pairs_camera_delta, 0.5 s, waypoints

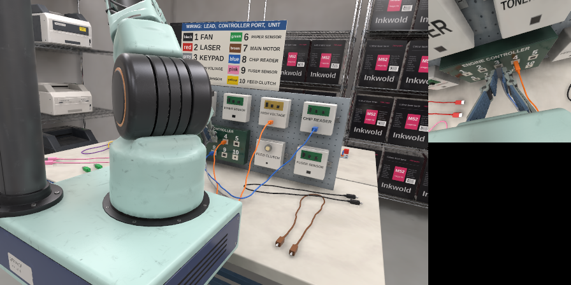R -14 -24 1069, 29 55 78, 87 18 -45, 15. Base. Camera 369, 7 -97 -24

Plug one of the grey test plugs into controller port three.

position x=+7 y=-3 z=+13 rotation rx=+0.1 ry=+0.0 rz=+0.1 grip=-15 | base forward=+0 left=+0 turn_left=+0.0
